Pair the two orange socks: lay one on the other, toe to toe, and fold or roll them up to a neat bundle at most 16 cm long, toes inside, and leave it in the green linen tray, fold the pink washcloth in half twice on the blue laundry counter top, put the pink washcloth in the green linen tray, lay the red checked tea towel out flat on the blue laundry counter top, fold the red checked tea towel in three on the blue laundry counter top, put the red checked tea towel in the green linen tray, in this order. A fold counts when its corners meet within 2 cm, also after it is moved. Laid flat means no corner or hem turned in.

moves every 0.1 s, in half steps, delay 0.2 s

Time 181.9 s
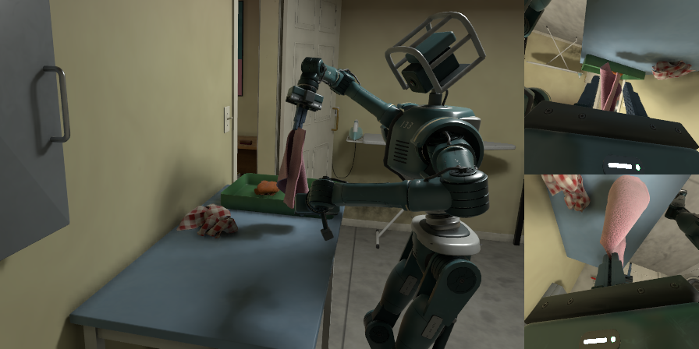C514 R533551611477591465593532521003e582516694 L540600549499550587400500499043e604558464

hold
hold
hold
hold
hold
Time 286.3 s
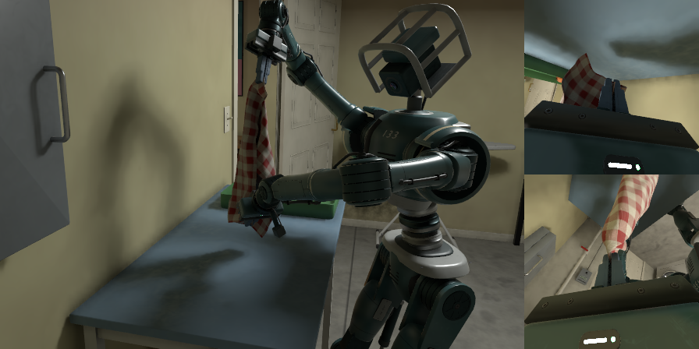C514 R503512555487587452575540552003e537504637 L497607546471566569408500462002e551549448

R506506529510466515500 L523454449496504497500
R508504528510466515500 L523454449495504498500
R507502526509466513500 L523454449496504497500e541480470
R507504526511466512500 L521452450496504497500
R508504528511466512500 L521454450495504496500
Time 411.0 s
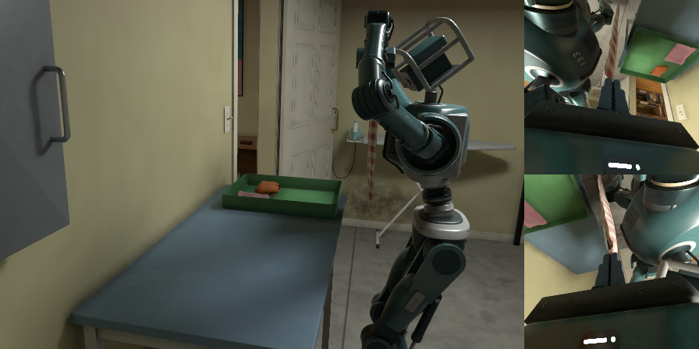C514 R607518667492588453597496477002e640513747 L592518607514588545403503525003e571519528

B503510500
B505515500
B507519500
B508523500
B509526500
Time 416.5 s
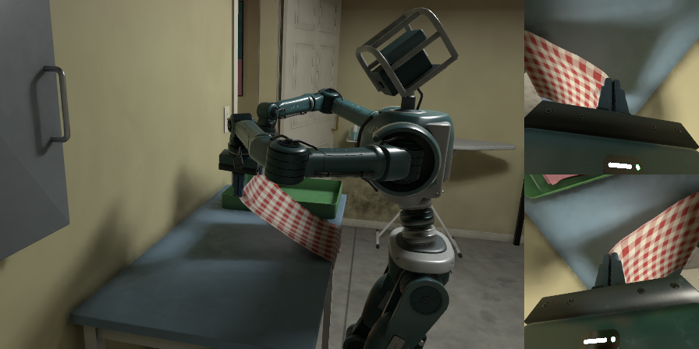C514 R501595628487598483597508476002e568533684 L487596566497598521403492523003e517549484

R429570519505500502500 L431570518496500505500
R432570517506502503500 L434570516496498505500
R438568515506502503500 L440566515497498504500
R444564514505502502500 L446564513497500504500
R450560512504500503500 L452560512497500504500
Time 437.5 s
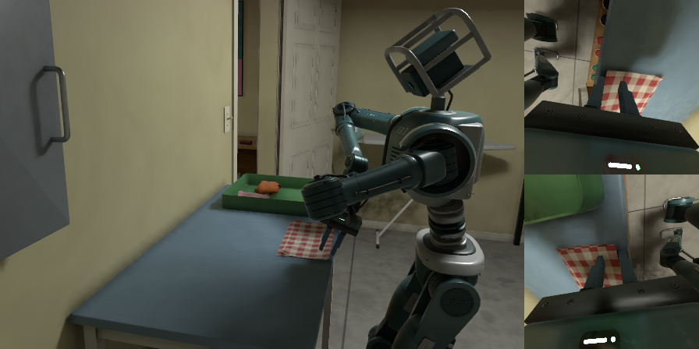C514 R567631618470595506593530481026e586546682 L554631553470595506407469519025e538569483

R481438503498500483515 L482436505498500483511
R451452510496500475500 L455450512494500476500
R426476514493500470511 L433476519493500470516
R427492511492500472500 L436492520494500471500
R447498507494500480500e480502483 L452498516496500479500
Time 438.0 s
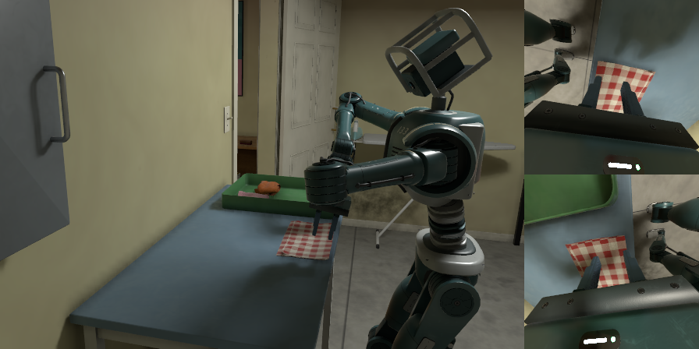C514 R561620619488599503597513480046e590537683 L548620555487599502403487520040e538560481

R475500504e490496489 L475500508
R492500502499500498500e498496496
Re500502500 L501500497500500500500
hold
L500502500
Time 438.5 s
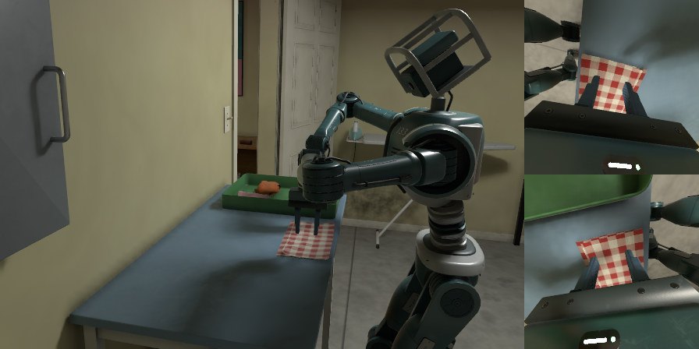C514 R551619620500600499598500480048e587536681 L539619558500600500402500520042e537559483

hold
hold
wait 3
R480510506501500497500 L479508504498502496500
R458520511501502493503 L457520509498502492500
R437532513499502489500 L438532512497502490500
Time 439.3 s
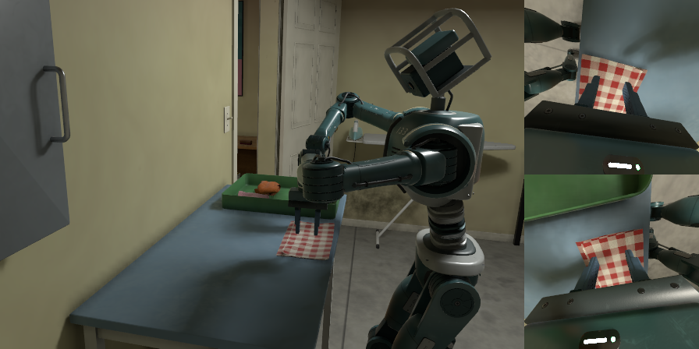C514 R551619621500600500598500480048e587537681 L539620558501600500402501520042e537559483

R427542516496502488500 L432540513497504490500
R441548513498502492500 L446548513498504492500
R463552508 L464552510
R479548504500500500500 L479548504500500500500
R488540504 L488540502
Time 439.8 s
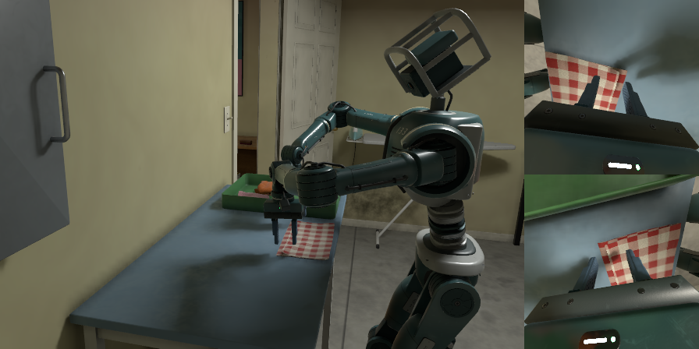C514 R535630624510600498597490478051e579545675 L524630561509600497403510523042e535563489

R495524503 L494524501
hold
hold
R500510500499500498495 L500506500
R502510499499500498491 L502506499499500498495
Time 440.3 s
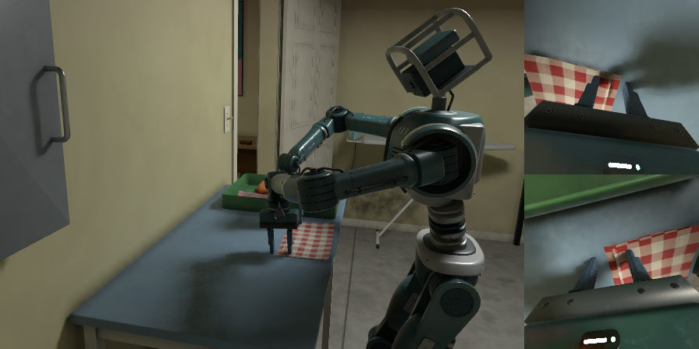C514 R533636625509600498597491478050e576549673 L521637561509600498403509523042e535567491

R508508498 L504506498
R514508497498500496494 L508506498499500498495
R516508496 L510506497
R516508496501500497495 L510506497500500500492
R516508496504500507500 L510504497503500510500
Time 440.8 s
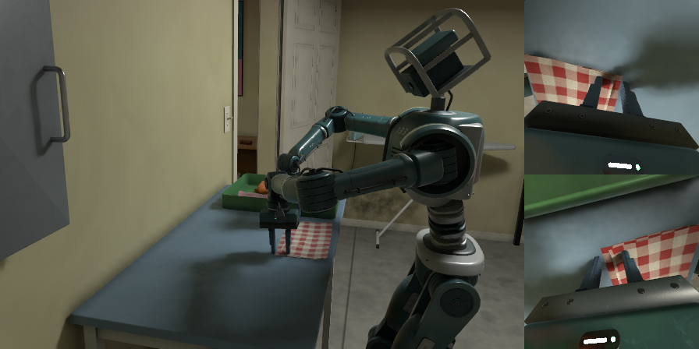C514 R532636625508600498597492478036e577549673 L521637561508600498403509523033e535567491

R512506498506500520490e509484509 L507502496505500522496
R511504499505500527500e513478511 L507502496505500527500
R509504500505500527495 L505502497507500526493
R509506500503500519500 L506504499505500518500
R508508498501500511492 L506506499504500512495
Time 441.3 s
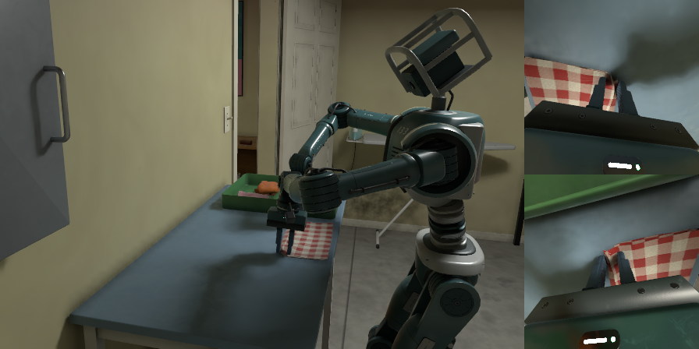C514 R535636624492600502597508478018e579546675 L523636561492600501403492523017e536566488

R509510500501502506500 L506506499502500508500
R507510501502502508497 L505506497502500508497
R509510500502500508500 L507508496502500508500
R507510501501500506495 L505506497501498506495
R509510500501500506500 L507508496501498506500
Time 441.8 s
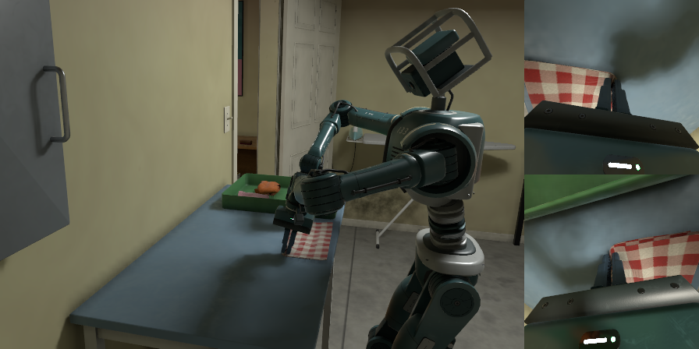C514 R537635623481598505596519478004e580544677 L525636561481598505405481523005e537567485

R511510499501500506500 L507508496501500506500e501498497
hold
R505508502 L503506496
R505494502 L503490496
R505480502502500499500 L503476496
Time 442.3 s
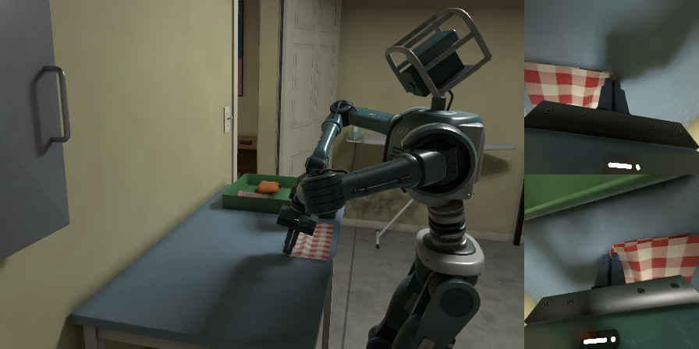C514 R538635623476597505594525478003e581544677 L526636561476597506406475522003e537566484

R503480501 L500478500
L500490500
hold
hold
R508482498498500496500 L508482498499498498500
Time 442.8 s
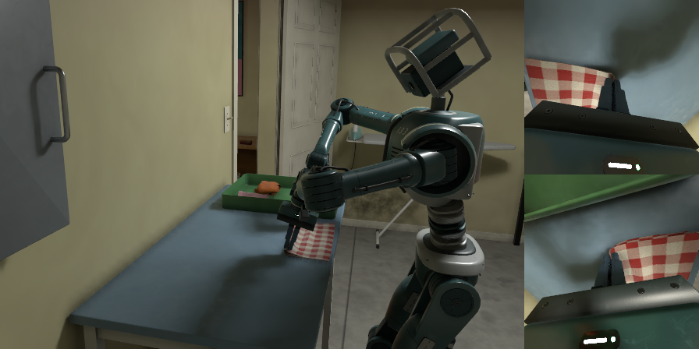C514 R538632623477597506595524478003e582542678 L526632560477597505405476522003e537564484

R518460495499498494500 L518460495499498494500
R528438492497498490500 L526440493497498490500
R534424491498498488500e524454508 L530424493496496488500
R534416491498498488500e526450507 L530414493497498486500
R532410492497500486500e528454506 L528410492497500486500
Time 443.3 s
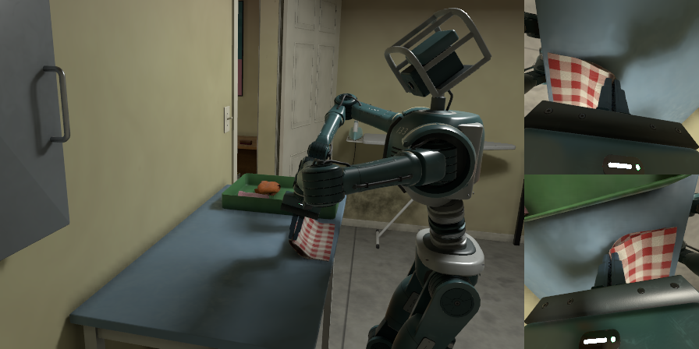C514 R543622622482598504596518479003e585538679 L530622559482598504404481521003e537561483

R526408493497502486500 L521408493496502488500
R523410492498502488500 L518410495496502488500
R521412493498504488500 L514412497498502488500
R521418496498504488500 L512416498498504488500e503456505
R516434496498504492500 L510432497497504490500
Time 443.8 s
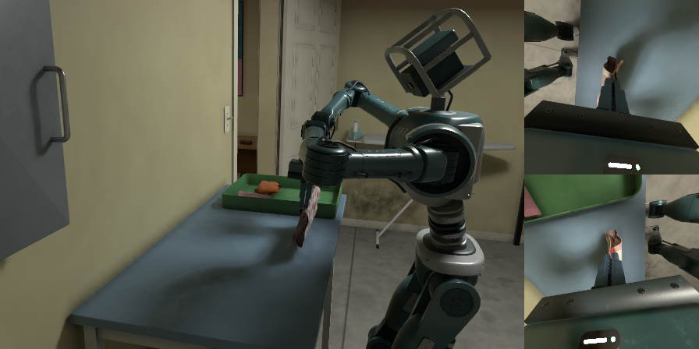C514 R551597620494600502597506478003e592526681 L537597558493600501403493522003e537549482

R512452496499502494500 L508452498497502495500
R504476498 L504478498498500496500
R500494500 L500494500
hold
hold
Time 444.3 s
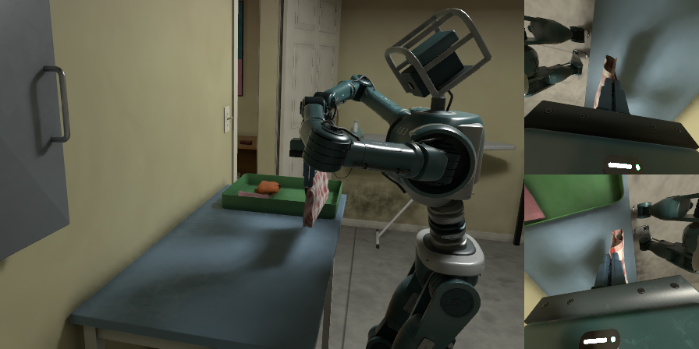C514 R554583619500600500597500476003e596520681 L539583557500600500403500524003e538541483

hold
hold
hold
L500502500
hold
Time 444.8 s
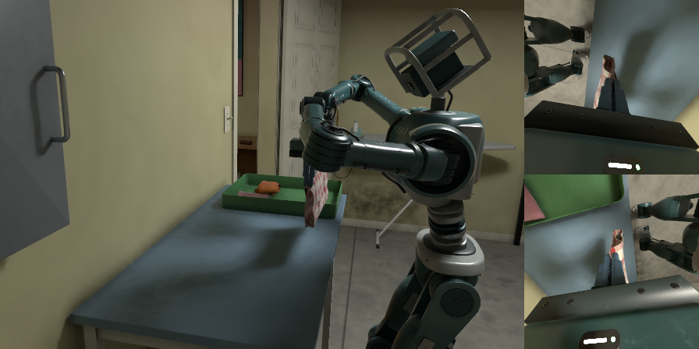C514 R554583619500600501597500476003e596520681 L538583557500600500403500524003e537541483

hold
hold
hold
hold
hold
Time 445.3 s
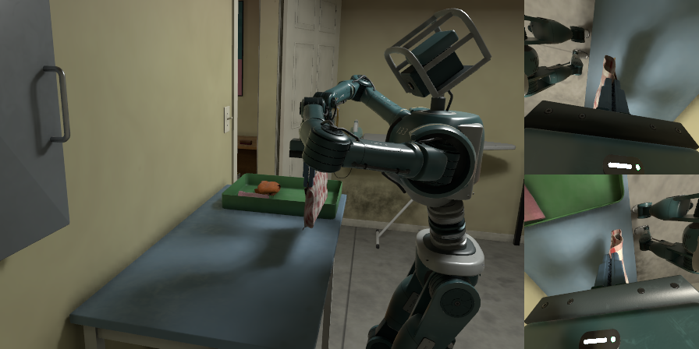C514 R554583619500600501597500476003e596521681 L539583557500600500403500524003e537541483

hold
hold
hold
hold
hold
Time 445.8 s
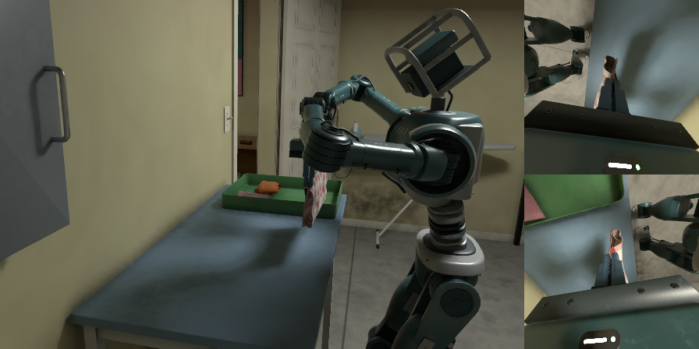C514 R554583619500600501597500476003e596521681 L538583557500600500403500524003e537541483

hold
hold
hold
hold
hold
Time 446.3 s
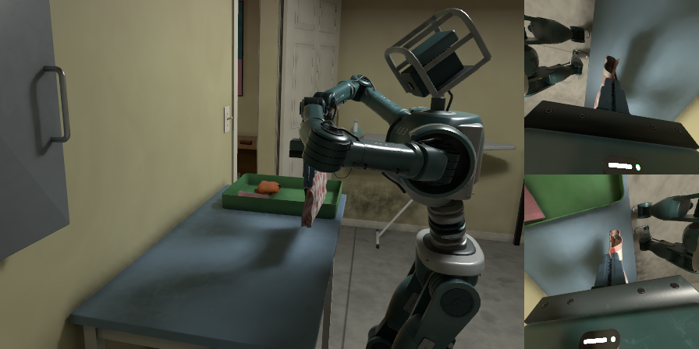C514 R554583619500600501597500476003e596521681 L538583557500600500403500524003e537541483

hold
hold
hold
hold
B500498500
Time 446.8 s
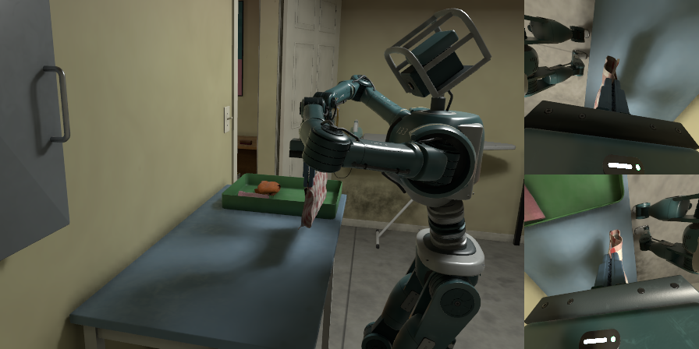C514 R554583619500600501597500476003e596521681 L538583557500600500403500524003e537541483

B500494500
B500490500
B500485500
B499480500
B499476500
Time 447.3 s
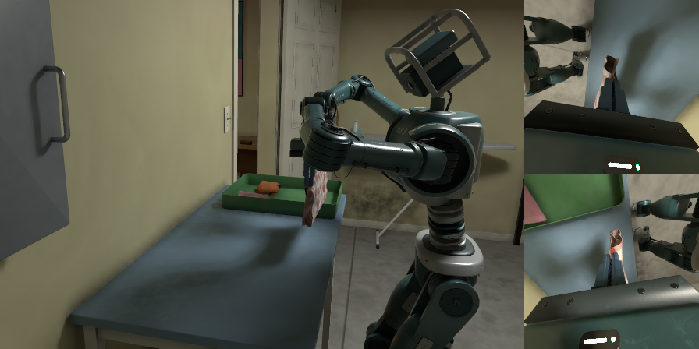C514 R555583622500600501597500476003e596520683 L539583560500600500403500524003e538541485

B499473500
B499471500
B499468500
B499466500
B499464500
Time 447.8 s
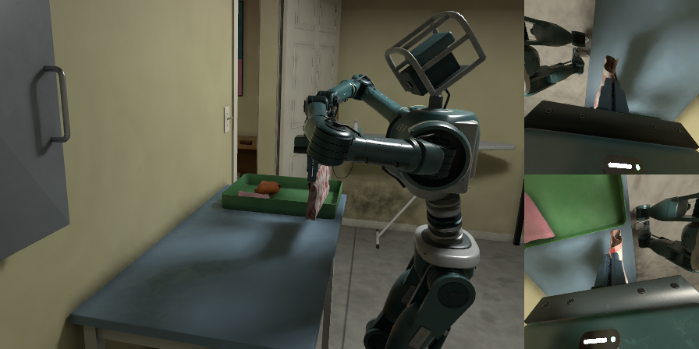C514 R559583636500600501597500476003e600521696 L543583574500600500403500524003e542541499

B499464499
B499464499
B499465500
B499466500
B499467500
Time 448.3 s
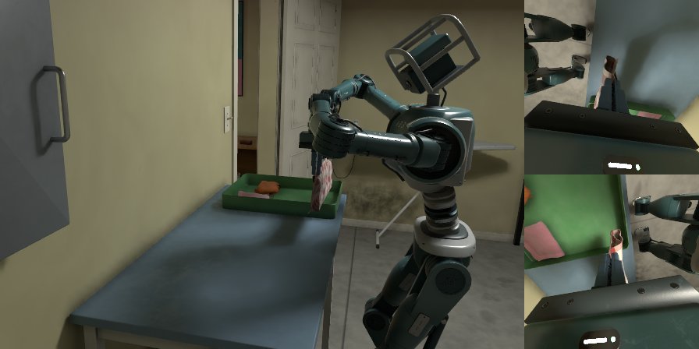C514 R564583656500600500597500476003e606521715 L549583594500600500403500524003e547541518

B499469500
B499472500
B499476500
B499480500
B500483500
